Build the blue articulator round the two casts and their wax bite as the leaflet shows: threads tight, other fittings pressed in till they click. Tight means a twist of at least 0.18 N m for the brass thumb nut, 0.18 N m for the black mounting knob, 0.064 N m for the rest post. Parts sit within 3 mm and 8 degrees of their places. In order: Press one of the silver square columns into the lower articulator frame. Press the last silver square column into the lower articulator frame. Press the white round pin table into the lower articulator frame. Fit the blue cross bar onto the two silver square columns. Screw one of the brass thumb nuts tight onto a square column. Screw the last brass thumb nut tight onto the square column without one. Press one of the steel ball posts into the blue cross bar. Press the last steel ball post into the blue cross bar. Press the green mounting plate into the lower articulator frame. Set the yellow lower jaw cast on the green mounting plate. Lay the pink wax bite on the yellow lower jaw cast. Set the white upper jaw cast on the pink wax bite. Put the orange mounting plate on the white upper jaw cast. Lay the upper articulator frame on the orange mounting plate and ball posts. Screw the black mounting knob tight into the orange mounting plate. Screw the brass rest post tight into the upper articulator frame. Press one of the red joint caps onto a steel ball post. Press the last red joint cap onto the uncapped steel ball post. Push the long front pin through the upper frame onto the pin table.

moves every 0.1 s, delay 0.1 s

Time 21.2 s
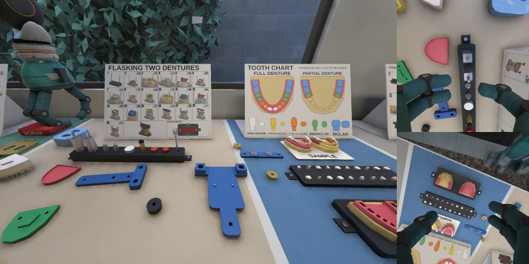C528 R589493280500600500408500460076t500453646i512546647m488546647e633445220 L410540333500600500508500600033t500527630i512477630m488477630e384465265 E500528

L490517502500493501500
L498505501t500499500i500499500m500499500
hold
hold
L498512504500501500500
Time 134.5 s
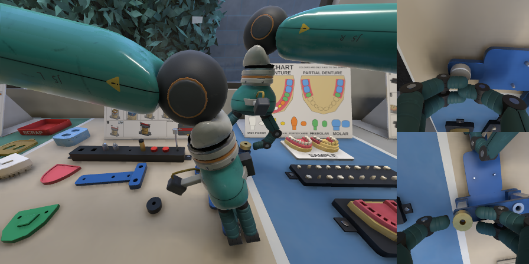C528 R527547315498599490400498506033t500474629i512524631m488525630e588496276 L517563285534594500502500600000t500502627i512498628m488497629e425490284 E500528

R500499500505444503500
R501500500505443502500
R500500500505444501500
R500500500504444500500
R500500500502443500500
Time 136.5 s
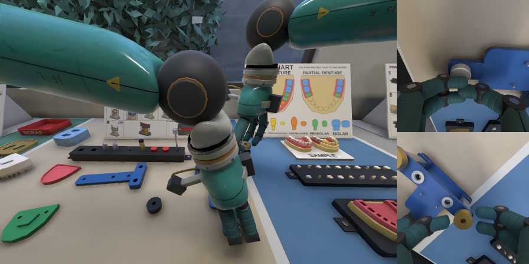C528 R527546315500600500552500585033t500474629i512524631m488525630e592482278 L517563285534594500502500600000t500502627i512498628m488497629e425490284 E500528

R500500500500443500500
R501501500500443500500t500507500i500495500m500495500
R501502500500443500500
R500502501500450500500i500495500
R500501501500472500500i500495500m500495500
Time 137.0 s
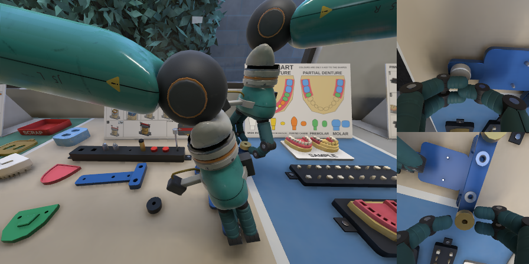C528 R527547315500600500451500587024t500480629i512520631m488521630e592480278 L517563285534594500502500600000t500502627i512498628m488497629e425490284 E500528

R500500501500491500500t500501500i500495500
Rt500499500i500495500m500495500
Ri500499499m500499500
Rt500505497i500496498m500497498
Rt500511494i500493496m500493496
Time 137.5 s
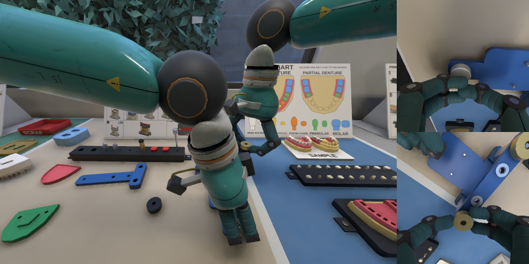C528 R527547315500600500438500579019t500480629i512516631m488517630e592480278 L517563285534594500502500600000t500502627i512498628m488497629e425490284 E500528

Rt500512493i500491495m500491495
R500500500i500491495
Rt500511494i500489495m500490496
R500500500500515500500
R500499500500537500500
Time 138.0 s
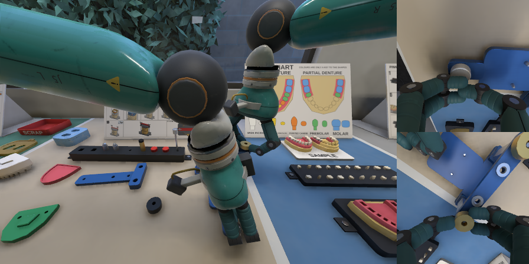C528 R527547315500600500440500580016t500483628i512515630m488516629e592480278 L517563285534594500502500600000t500502627i512498628m488497629e425490284 E500528

R500499500500551500500
R500500501500555500500
R500500501500557500500
R500500500500557500500
R500500500500556500500
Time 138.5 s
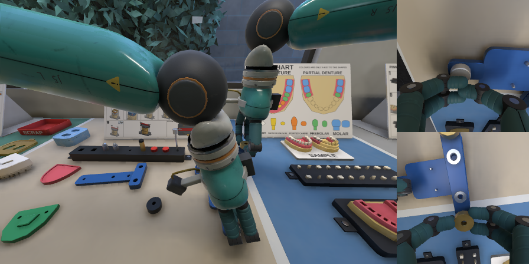C528 R527547315500600500532500595016t500483628i512515630m488516630e592482278 L517563285534594500502500600000t500502627i512498628m488497629e425490284 E500528

R500500501500556500500
R500500501501556500500
R501500501501556500500
R501500500500556500500
R501500501500556500500
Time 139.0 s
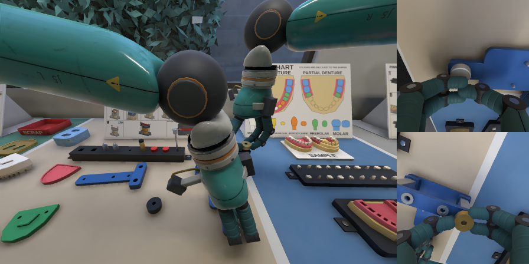C528 R527547316501600500600499510016t500482628i512515630m488516630e591485278 L517563285534594500502500600000t500502627i512498628m488497629e425490284 E500528

R501500501500556500500
R501500500501556500500e500510498
R501500500501556500500
R501500500500556500500
R501500500500556500500
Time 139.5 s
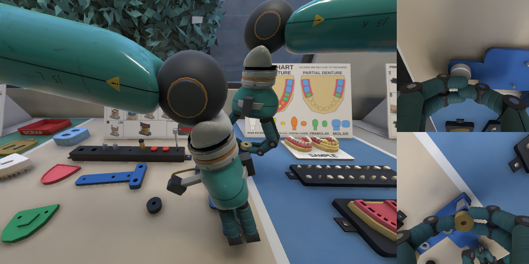C528 R527547316501600500566499425016t500482628i512515630m488516630e591489277 L517563285534594500502500600000t500502627i512498628m488497629e425490284 E500528

R501500500501556500500
R500500500501556500500
R500500500500556501500
R500500500500557500500
R500500500500556500500
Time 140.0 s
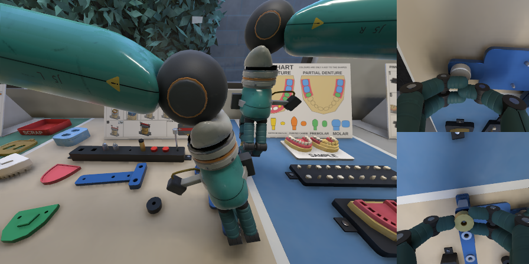C528 R527547316500600499469499405016t500482628i512515630m488516630e591493276 L517563285534594500502500600000t500502627i512498628m488497629e425490284 E500528

R500500500501556500500
R500500499501556500500
R500500499500556500500
R500500500500556500500
R500500500500541500500
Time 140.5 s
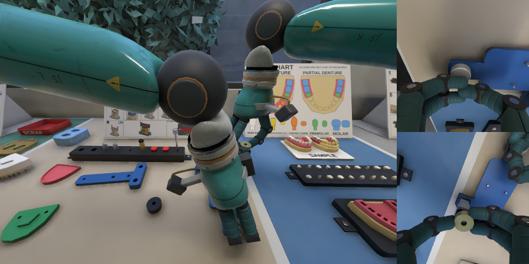C528 R527547315500600499402500480016t500482628i512515630m488516630e590498275 L517562285534594500502500600000t500502627i512498628m488497629e425490284 E500528

R500500500500519500500
hold
hold
hold
Rt500510496i500491496m500492496
Rt500504498i500496498m500496498
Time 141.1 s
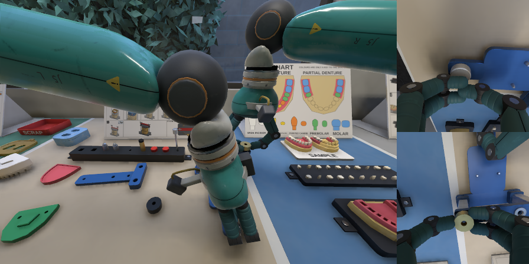C528 R527547315500600500400500507017t500482629i512515630m488516630e590499274 L517563285534594500502500600000t500502627i512498628m488497629e425490284 E500528

Rt500499500i500501500m500501500
Rt500498499i500502500m500502500
Rt500497500i500503500m500503500
Rt500497500i500504500m500504500
Rt500494501i500508500m500507500
Rt500496500i500506500m500505500
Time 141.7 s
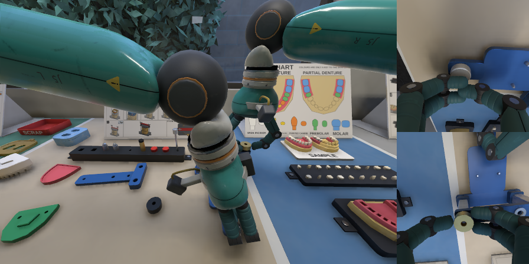C528 R527547315500600500400500507027t500477629i512520631m488521630e590498274 L517563285534594500502500600000t500502627i512498628m488497629e425490284 E500528

Rt500497500
Rt500499500
R500500500500498500500
R500499500500481500500
R500498501500459500500
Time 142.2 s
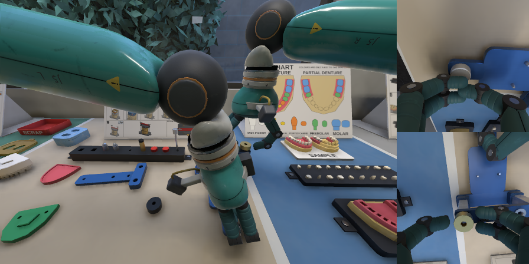C528 R527547315500600500401500488033t500474629i512524631m488524630e590498275 L517563285534594500502500600000t500502627i512498628m488497629e425490284 E500528

R500498501500447500500
R500499501500443500500
R500500501500443500500
R500500502500444500500
R500500501499444500500
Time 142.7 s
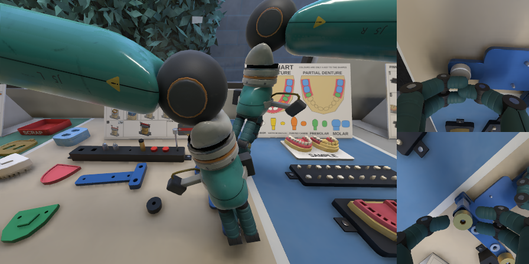C528 R527546316500600500452500412033t500474629i512524631m488524630e591492276 L517563285534594500502500600000t500502627i512498628m488497629e425490284 E500528

R500500500499443500500
R500500500500443500500
R500500500500443500500
R500500501500444500500
R500500501500444500500
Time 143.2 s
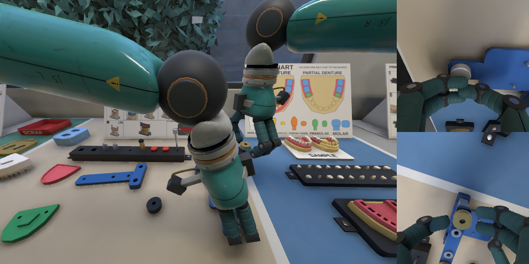C528 R527546316500600500553500415033t500474629i512524631m488524630e592488277 L517562285534594500502500600000t500502627i512498628m488497629e425490284 E500528

R499500500500443500500
R500500500500443500500
R500500500500443500500
R500500500500443500500
R500500500500443499500
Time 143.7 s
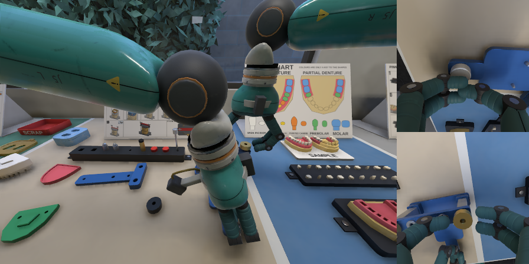C528 R527546315500600500600500506033t500474629i512524631m488524630e592485277 L517563285534594500502500600000t500502627i512498628m488497629e425490284 E500528

R501500500500444499500
R501500500499444500500
R500500500499444500500
R500500500500443500500
R500500500500442500500
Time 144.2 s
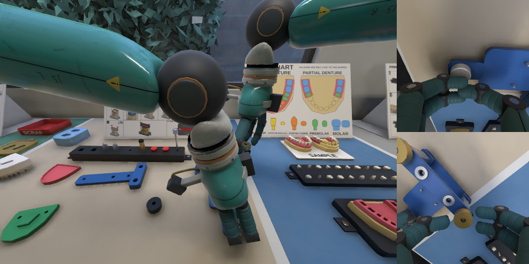C528 R527546315500600500545500590033t500474629i512524631m488524630e592482278 L517563285534594500502500600000t500502627i512498628m488497629e425490284 E500528

R501500501500443500500
R501501501500443500500t500503500i500497500m500498500
R501502500499443500500t500506500i500495500m500496500
R500502500499445499500i500495500m500496500
R500501501500462500500i500495500m500496500
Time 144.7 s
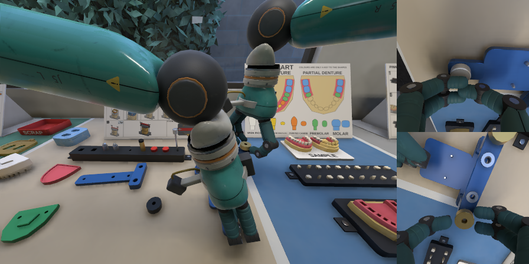C528 R527547315500600500444500583025t500479629i512520631m488521630e592480278 L517563285534594500502500600000t500502627i512498628m488497629e425490284 E500528

R500500501500485500500t500502500i500495500m500496500
R500500500500497500500t500502500i500495500m500496500
Rt500503500i500500499m500496501
Rt500498500i500501500m500496501
Rt500500499i500498499m500499500
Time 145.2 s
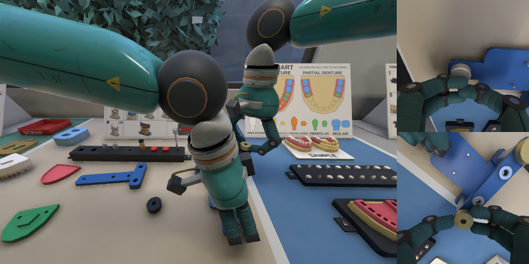C528 R527546315500600500433500574020t500480630i512518631m488517631e592480278 L517563285534594500502500600000t500502627i512498628m488497629e425490284 E500528

Rt500505497i500493498m500496498
Rt500509496i500492497m500495497
Rt500509496i500493497m500494497
R501501501500505500500i500493497m500494497
R500501500500526500500t500509496i500491497m500493497
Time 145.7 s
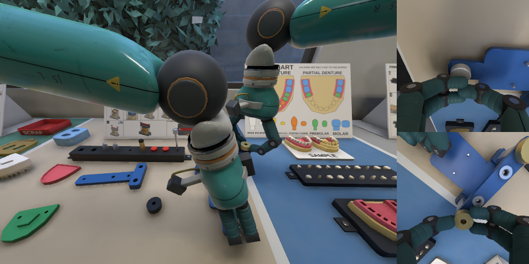C528 R527547315500600500435500576017t500482629i512516630m488515630e592480278 L517562285534594500502500600000t500502627i512498628m488497629e425490284 E500528

R500501500500546500500
R500501500500555500500
R500501500500557500500t500510495i500490495m500492496
R500501500500557500500t500511494i500489495m500491495
R500501500500557500500t500512493i500488494m500490494
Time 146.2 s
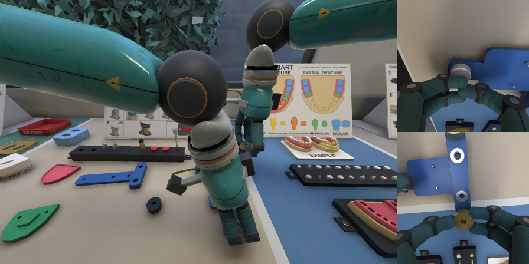C528 R527547315500600500526500597016t500482629i512516630m488515630e592482278 L517563285534594500502500600000t500502627i512498628m488497629e425490284 E500528

R500501500501557500500t500512494m500490495
R500501500501557500500
R500501500500557500500
R500501500500557500500
R500501500500557500500
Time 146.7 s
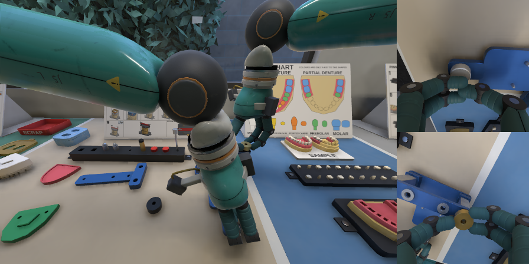C528 R527547315500600500599500514015t500482629i512515630m488514630e592484277 L517563285534594500502500600000t500502627i512498628m488497629e425490284 E500528

R501501500500557501500
R501501500500557500500
R501501500500557500500
R500501501500557500500
R500501500500557500500e499511498
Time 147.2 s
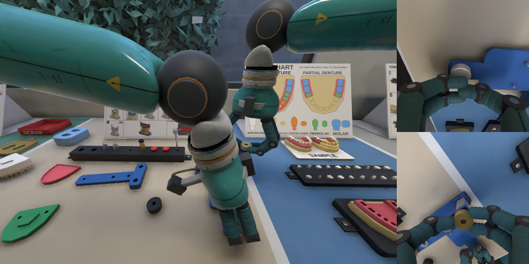C528 R527547315500600500568500427015t500482629i512515630m488514630e592488277 L517563285534594500502500600000t500502627i512498628m488497629e425490284 E500528

R501501500500556500500
R501501500500556500500
R501501501501557500500
R500501500500557500500
R500501500500557500500
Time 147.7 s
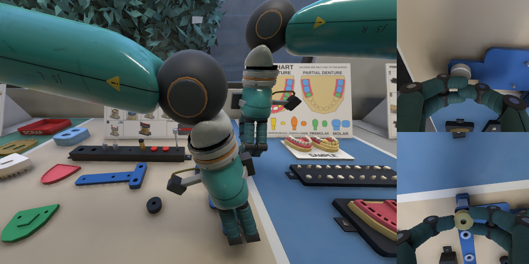C528 R527547315500600500470500405015t500482629i512515630m488514630e591492276 L517562285534594500502500600000t500502627i512498628m488497629e425490284 E500528

R500501500500557500500
R500501500500556500500
R500501500500557500500
R500501500501557500500
R500501500501551500500
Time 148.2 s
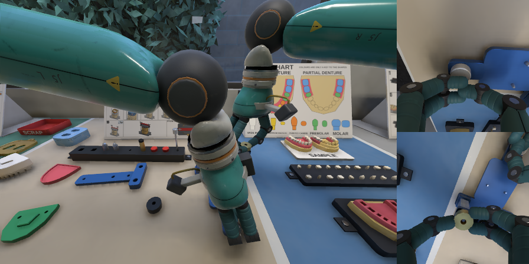C528 R527547315500600500401500490015t500482629i512515630m488514630e590497275 L517562285534594500502500600000t500502627i512498628m488497629e425490284 E500528

R500501500500531500500
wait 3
Rt500510496i500491496m500493496
Rt500504499i500496499m500497499
Rt500499500i500501500m500501500
Rt500498500i500502500m500502500
Rt500497500i500503500m500503500
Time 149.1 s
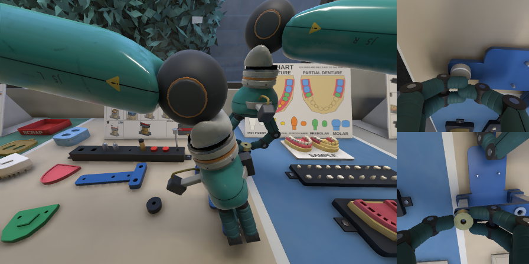C528 R527547315500600500400500507019t500480629i512517631m488516630e589498275 L517562285534594500502500600000t500502627i512498628m488497629e425490284 E500528

Rt500496500i500504500m500504500
Rt500493501i500508500m500509500
Rt500496500i500506500
R500500501m500505501
Rm500501501
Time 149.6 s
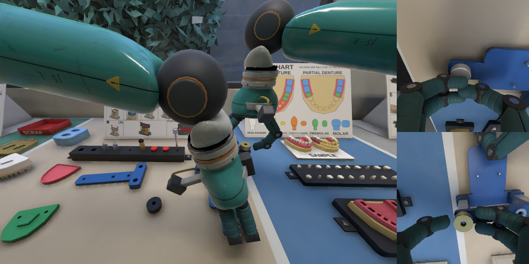C528 R527547315500600500400500507033t500474629i512524631m488524630e589499274 L517562285534594500502500600000t500502627i512498628m488497629e425490284 E500528

R500500501500498500500
R500499501500479500500
R500498500500457500500
R500498500500446500500
R500499501500443500500
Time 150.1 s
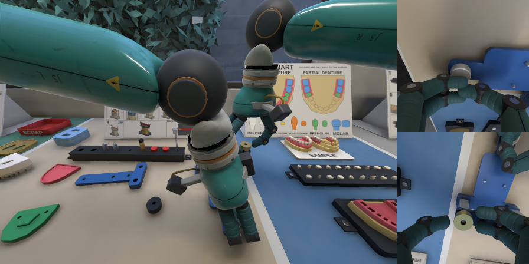C528 R527546315500600501410500456033t500474629i512525631m488524631e590495275 L517562285534594500502500600000t500502627i512498628m488497629e425490284 E500528

R500500501499443500500
R500500501499443500500
R500500500500443500500
R500500500500443500500
R500500500500443500500
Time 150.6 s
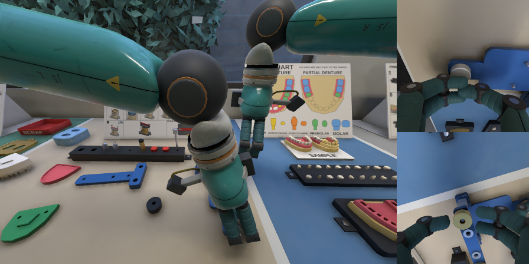C528 R527546315500600500495500400033t500474629i512525631m488524631e591490276 L517562285534594500502500600000t500502627i512498628m488497629e425490284 E500528

R500501500500443500500
R499500501500444500500
R500500501500443499500
R500500500500443500500
R500500499500443500500
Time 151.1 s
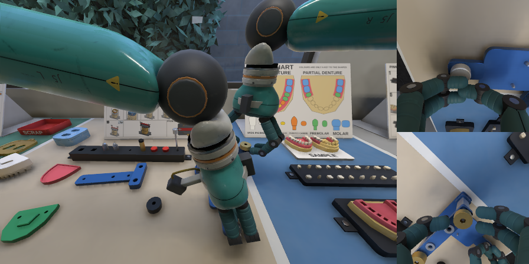C528 R527546315500600500585500447033t500474629i512525631m488524631e592487277 L517562285534594500502500600000t500502627i512498628m488497629e425490284 E500528

R500500500500443500500
R500501500500444499500
R501501500500444499500
R500500500500443500500
R500500500499443500500
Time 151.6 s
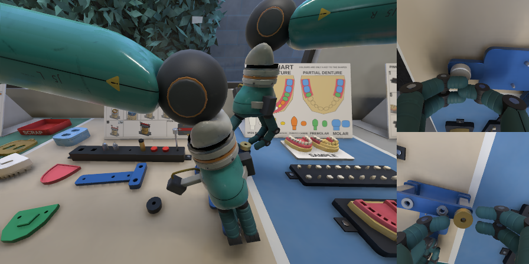C528 R527546315500600501588500548033t500474629i512525631m488524631e592483277 L517562285534594500502500600000t500502627i512498628m488497629e425490284 E500528

R500500500500444500500
R501500501500444500500
R501500500500443499500
R500500500500443500500
R500501500500443500500t500504500i500497500m500496500
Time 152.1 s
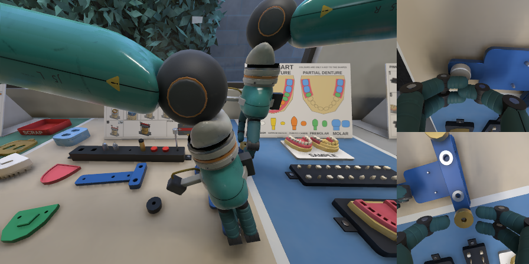C528 R527546315500600500501500600033t500474629i512525631m488524631e592481278 L517562285534594500502500600000t500502627i512498628m488497629e425490284 E500528

R501502501500443499500t500506500i500495500m500495500
R501502501500446499500i500495500m500495500
R500501501500465500500i500495500m500495500
R500500500500486500500t500502500i500495500m500495500
R500500500t500502500i500495500m500495500
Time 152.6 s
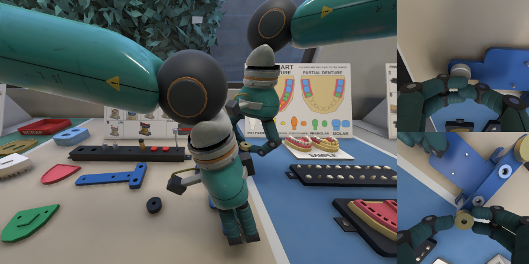C528 R527547315500600501433499574020t500480629i512518631m488517631e592479278 L517562285534594500502500600000t500502627i512498628m488497629e425490284 E500528

Rt500498500i500498500m500499500
Rt500503498i500497498m500497498
Rt500508495i500494496m500493496
Rt500513493i500490494m500490494
Rt500511494i500491495
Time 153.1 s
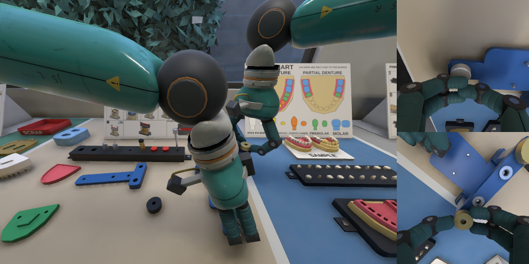C528 R527547315500600501433500574017t500482628i512516630m488515630e592480278 L517562285534594500502500600000t500502627i512498628m488497629e425490284 E500528

Rt500512494i500489495m500489495
R500500500500507500500
R500499500500528500500
R500499500500547500500
R500499500500555500500
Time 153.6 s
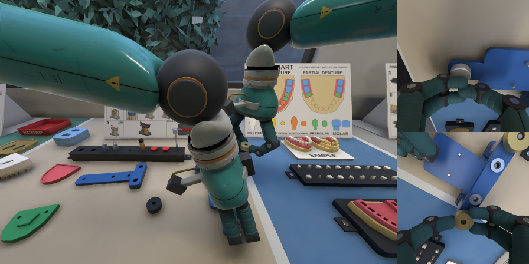C528 R527547315500600500466500594016t500482628i512515630m488515630e592480278 L517562285534594500502500600000t500502627i512498628m488497629e425490284 E500528

R499499500500557501500
R499500501500557500500
R500500500500557500500
R500500500500557500500
R500500500500557500500
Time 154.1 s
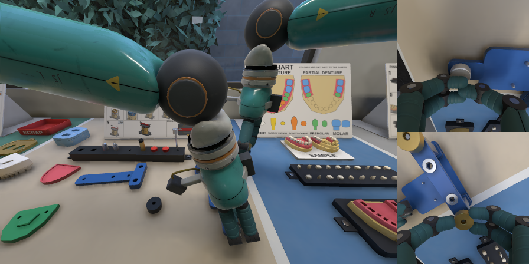C528 R527547315500600500565500576016t500482628i512515630m488515630e592483278 L517562285534594500502500600000t500502627i512498628m488497629e425490284 E500528

R500500501500557500500
R500500501500556500500
R500500501500557500500
R500500500500557499500
R500500500500557499500e499509498
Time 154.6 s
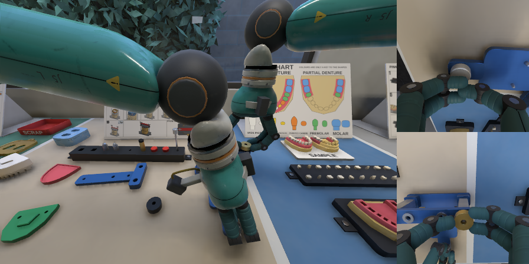C528 R527547315500600499595499470016t500482628i512515630m488515630e591485278 L517562285534594500502500600000t500502627i512498628m488497629e425490284 E500528

R500500501500557500500
R500501500500556500500
R500501500500557499500
R500501500500557499500
R501500500500556500500
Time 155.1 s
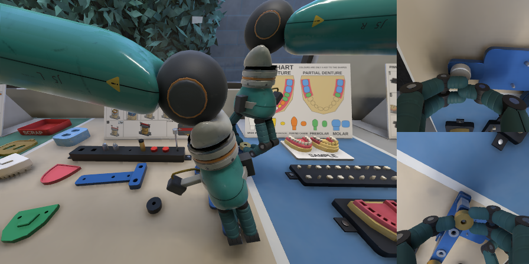C528 R527547316500600499520499402016t500482628i512515630m488515630e591490277 L517563285534594500502500600000t500502627i512498628m488497629e425490284 E500528

R501500500500556500500
R501500500500557500500
R500500500500557500500
R500500500500557500500
R500500499499557500500
